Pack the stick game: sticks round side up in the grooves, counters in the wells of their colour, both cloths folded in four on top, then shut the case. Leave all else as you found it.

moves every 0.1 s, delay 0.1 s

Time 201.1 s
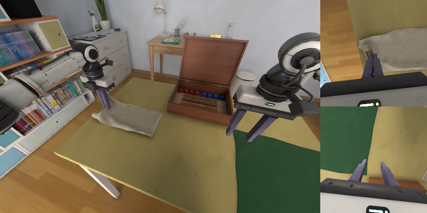C542 R567589312499600501406499534052e628530266 L436605365498600500594502466003e408548296 E500542

L509484496500500502500
L511485496500500503500
L513487496501500503500
L513488495501500503500
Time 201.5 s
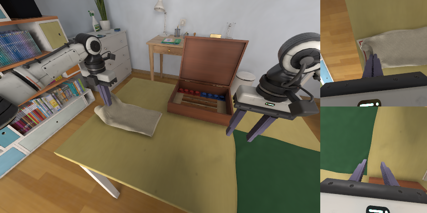C542 R567589312499600501406499534052e628530266 L440598364496600501594504466002e409545297 E500542

L514489494501500503500
L515490495501500503500
L516492495501500503500
L516494494501500503500e506491503
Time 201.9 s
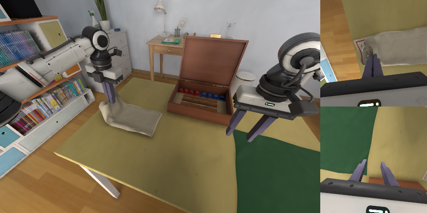C542 R567589312499600501406499534052e628530266 L446593361491600503594510467002e412543299 E500542

Re500500500 L516495493501500503500e506487503
L517496494501500503500e508489503
L517498494501500504500e511491504
L517499493501500504500e511490504
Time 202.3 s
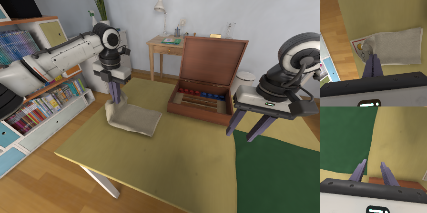C542 R567589312499600501406499534052e628530266 L453590359486599505593515467002e415539300 E500542

L517499493501500503500e511492504
L517501494501500503500e511493503
L517504494501500504500e511493502
L517504494502500504500e511494502
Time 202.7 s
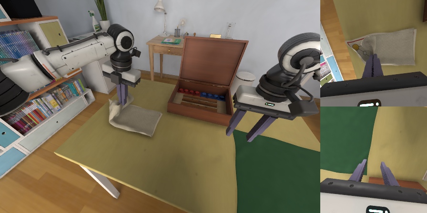C542 R567589312499600501406499534052e628530267 L461590356480598506592521467002e420535301 E500542

L517505494501500503500
L516507494501500503500
L515508494501500503500
L515509494501501503500
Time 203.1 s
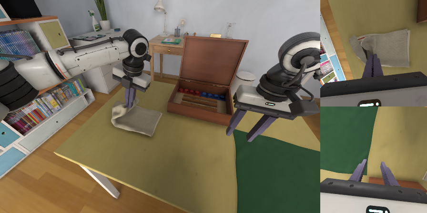C542 R567589312499600501406499534052e628530266 L469593353474596508591527468002e427534303 E500542

L515510495501500503500
L515511495501500503500
L514512495501500503500
L512512495502500503500
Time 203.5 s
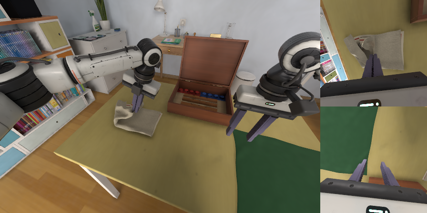C542 R567589312499600501406499534052e628530266 L476597350470595510589532468002e433537304 E500542

L511512496501500502500
L511512496501500502500
L509511497501500502500
L507508497
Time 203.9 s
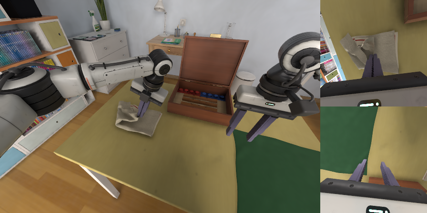C542 R567589312499600501406499534052e628530266 L480602349467594511588535469002e437539304 E500542

L504505498500500501500
L503504499
hold
hold
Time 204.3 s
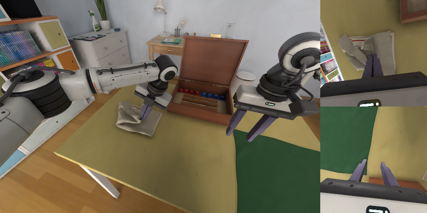C542 R567589312499600501406499534052e628530266 L482605348465593512587537469002e440540305 E500542

hold
hold
L499498500
L498496501
L497493501500500499500
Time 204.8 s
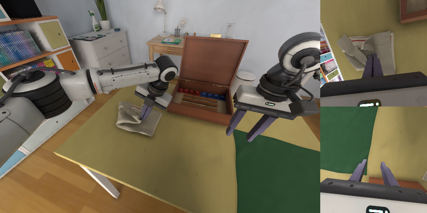C542 R567589312499600501406499534052e628530266 L482605348465593512588537469002e439540304 E500542

L496491502500500498500
L494488502499500498500
L492486503499500498500e491489499
L491484504499500497500
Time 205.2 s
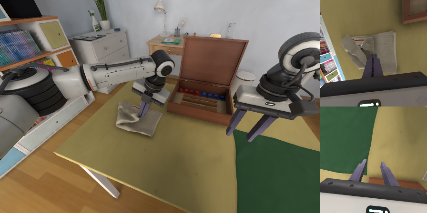C542 R567589312499600501406499534052e628530266 L480601349467594511588535468002e437538304 E500542

L490484504499500496500e487486498
L488486505499500496500e485486497
L486487505498500496500e484488496
L485488506498501495500
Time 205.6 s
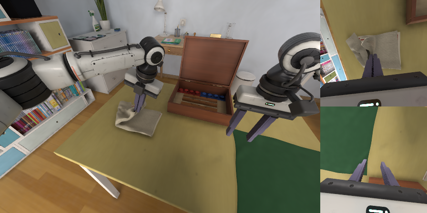C542 R567589312499600501406499534052e628530266 L476594351472596510590529468002e431533303 E500542

L485490506498500494500
L484490506498500494500
L484491506498500495500
L484492506498500495500
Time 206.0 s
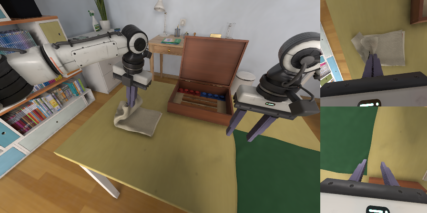C542 R567589312499600501406499534052e628530266 L468589353482598507592519466002e422530301 E500542

L483494506498500495500
L482495507498500495500
L482497507499500495500
L482499507499500496500
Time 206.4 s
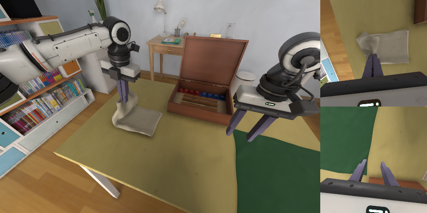C542 R567589312499600501406499534052e628530266 L462586356489599504593512466002e417531300 E500542

L482499506498500496500
L483499506498500496500
L483500506499500496500
L486500505499500497500
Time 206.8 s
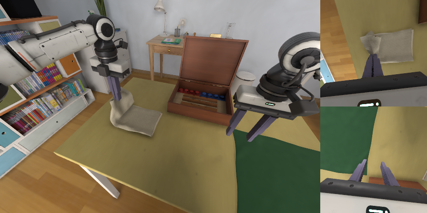C542 R567589312499600501406499534052e628530266 L454586359495600502594505466002e413532298 E500542

L490500504499500497500
L493500503
L496500501500500499500
L498500501
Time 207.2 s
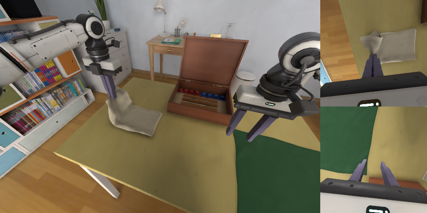C542 R567589312499600501406499534052e628530266 L449586361499600500594501466002e410532298 E500542

hold
L500501500
hold
hold
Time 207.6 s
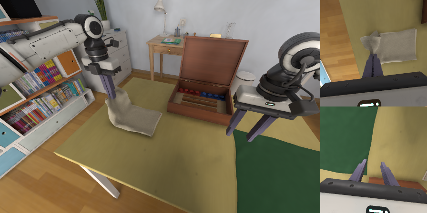C542 R567589312499600501406499534052e628530266 L448586361500600501594500466002e410532297 E500542

hold
hold
hold
L499500500
L497500501
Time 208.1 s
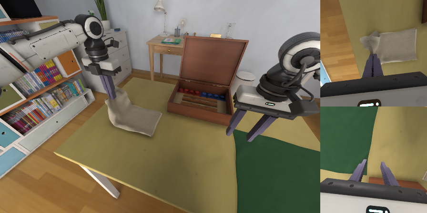C542 R567589312499600501406499534052e628530266 L448586361500600501594500466002e410533297 E500542

L494501502
L491502503
L487503505
L485503506e498498500
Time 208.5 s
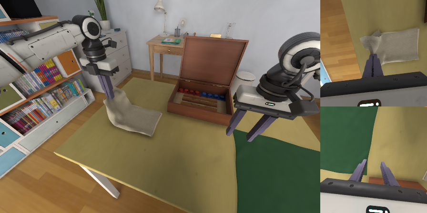C542 R567589312499600501406499534052e628530266 L445586362500600500594500466002e409533297 E500542

L484503506e497498499
L483503506500500500500e498499500
L482505506
L482505506
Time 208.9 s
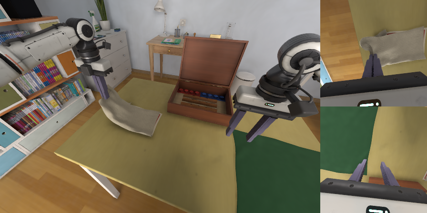C542 R567589312499600501406499534052e628530266 L438589365500600500594500466002e408533297 E500542

L482505506501500501500
L482505506501500502500
L482506506501500503500
L482507506501500504500
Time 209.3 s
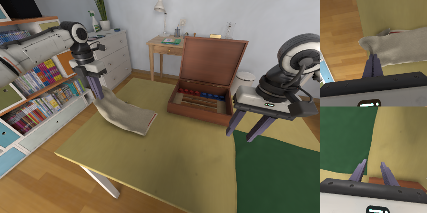C542 R567589312499600501406499534052e628530266 L429591367498600501594503466002e407534296 E500542

L482508506501500504500
L482509506502500504500
L482510505502500505500
L483509505502500505500
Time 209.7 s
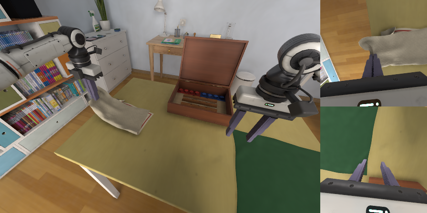C542 R567589312499600501406499534052e628530266 L422595370492600503594509466002e407535296 E500542

L483509506502500505500
L482509506502500506500
L483509505502500506500
L484508505503500506500
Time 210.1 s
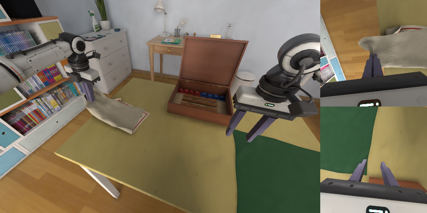C542 R567589312499600501406499534052e628530266 L413599372483598506592518466002e406537296 E500542

L487506504502500505500
L489505503501500504500
L493503502501500503500
L496502501501500502500
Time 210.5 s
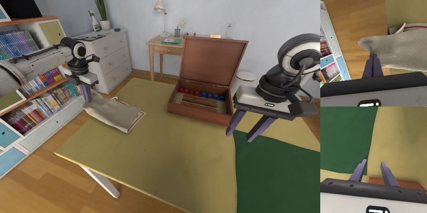C542 R567589312499600501406499534052e628530266 L409602374477597508591525467002e405538295 E500542

L498501501
hold
L500500500
hold
R499500500500500500488
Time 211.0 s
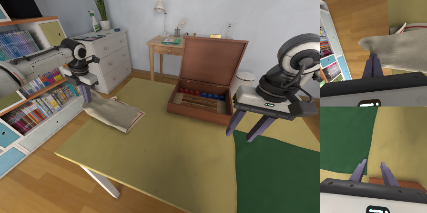C542 R567589312499600501406499534052e628530266 L408602374476597509591525467002e405539295 E500542

R497500501500501500500
R493500501500503500500
R488500503500506500500
R482500504500508500500
